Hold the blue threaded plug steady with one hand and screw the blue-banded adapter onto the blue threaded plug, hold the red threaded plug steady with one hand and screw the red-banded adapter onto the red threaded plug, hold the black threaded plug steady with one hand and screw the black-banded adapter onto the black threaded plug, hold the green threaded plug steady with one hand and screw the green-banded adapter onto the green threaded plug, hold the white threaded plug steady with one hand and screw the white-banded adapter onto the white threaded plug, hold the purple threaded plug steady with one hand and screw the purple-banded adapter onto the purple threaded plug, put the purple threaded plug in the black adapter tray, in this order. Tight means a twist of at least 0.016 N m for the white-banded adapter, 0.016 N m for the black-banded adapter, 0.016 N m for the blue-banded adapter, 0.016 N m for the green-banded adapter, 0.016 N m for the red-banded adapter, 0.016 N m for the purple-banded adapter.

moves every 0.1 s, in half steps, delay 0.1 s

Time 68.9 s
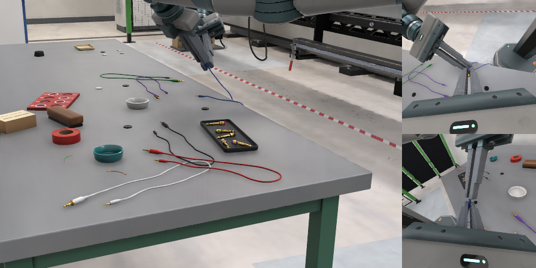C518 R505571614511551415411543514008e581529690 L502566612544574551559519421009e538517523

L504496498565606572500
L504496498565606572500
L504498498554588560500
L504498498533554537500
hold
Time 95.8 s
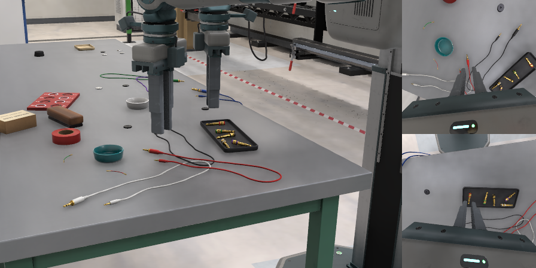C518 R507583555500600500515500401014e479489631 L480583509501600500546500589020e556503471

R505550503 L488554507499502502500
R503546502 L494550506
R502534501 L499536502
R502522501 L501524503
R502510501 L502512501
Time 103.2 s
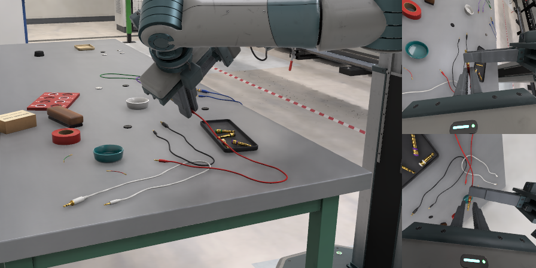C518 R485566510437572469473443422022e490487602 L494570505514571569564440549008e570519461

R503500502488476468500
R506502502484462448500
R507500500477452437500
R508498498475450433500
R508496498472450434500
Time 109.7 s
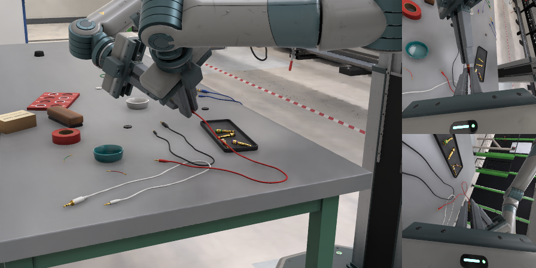C518 R489567508576537446527407474008e486516610 L494570505513571569564440549008e571519461

hold
hold
hold
R502496504463482526506e508506488
R502496504430466552500
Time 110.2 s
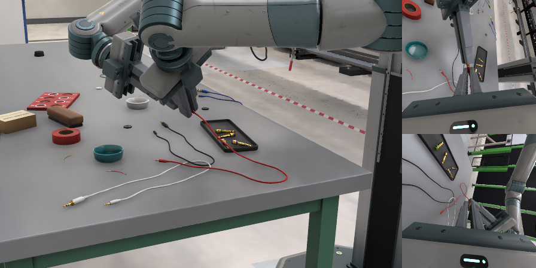C518 R489567508576537447524407471008e486516610 L494570505514571569564440549008e571519461

R502496504400452571500
R502498504394448576500
R504500505392448577500
R502498504393448578500
R502498504393448578500
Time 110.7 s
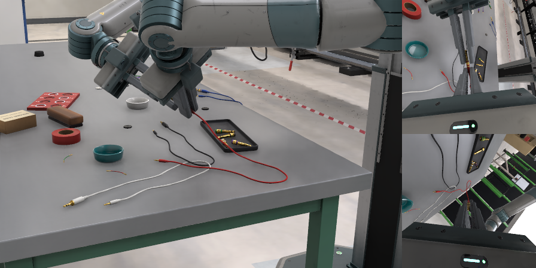C518 R489567508576537447560430538014e487518611 L494571505514571569563440549008e571519461

R502498504393448578500
R502498504390448579500
R502498504390448579500
R502498504390448579500
R504498505393448578500
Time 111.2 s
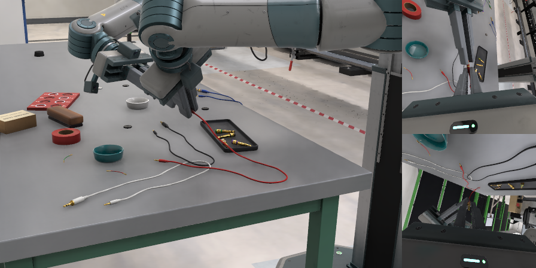C518 R489567508576537447551518584014e487522612 L494570505514571569564440549008e571519461

R505496503393448578500
R505496503393448578500
R503498502390446579500e512512486
R502498504390446579500
R502498504390446579500
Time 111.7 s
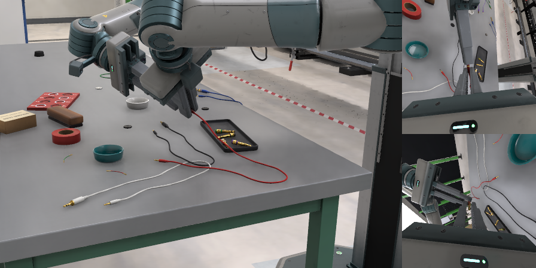C518 R489567508576537447484590539014e487526613 L494570505514571569564440549008e571519461

R502496504392448577500
R502498504393448578500
R502498504393448578500
R502498504393448578500
R505498503392446577500
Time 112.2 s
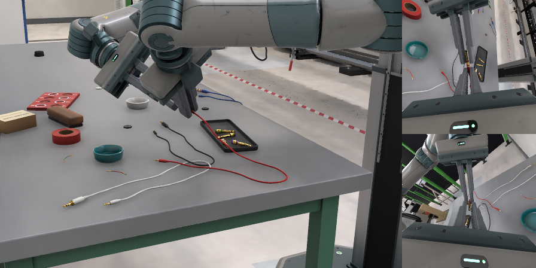C518 R489567508576537447437564455014e488530613 L494570505514571569564440549008e571519461

R504496505392446577500
R504496505390446579500
R502498504390448579500
R503498502398450574500
R503496502427464552500
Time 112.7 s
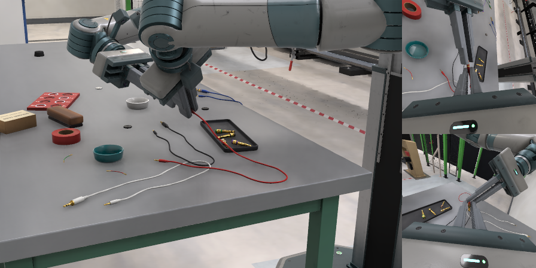C518 R489567508576537447449483416014e490533612 L494570505514571569564440549008e571519461

hold
R502498504486494510500
hold
hold
hold
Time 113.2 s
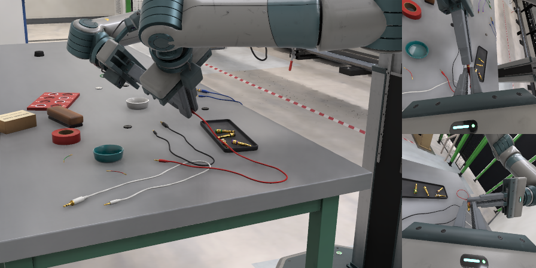C518 R489567508576537447470446421014e490534612 L494571505514571569564440549008e571519461

R505498503500500500494
hold
R505496503500500500497
hold
R502496504519510486500
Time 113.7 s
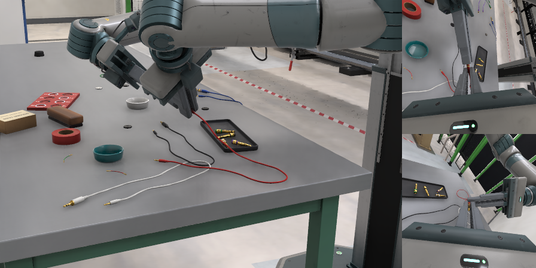C518 R489567508576537447470446421008e490534612 L494571505514571569564440549008e571519461

R502496504551526462500
R502498504583540440500
R504498505602548426500
R504498505607552422500
R504496505607554422500e494480494
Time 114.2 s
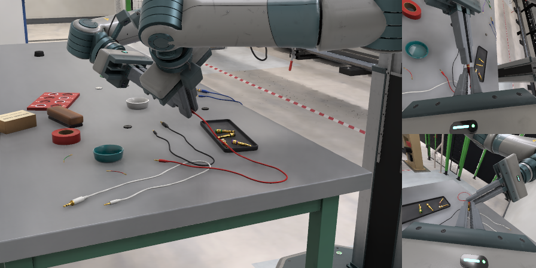C518 R489567508576537447443500418008e490532612 L494571506514571569563440549008e571519461

R504496505607554422500
R504496505607552422500 L501496503499500502500
R504498505608552420500
R503498502610552421500
R503498502608552423500
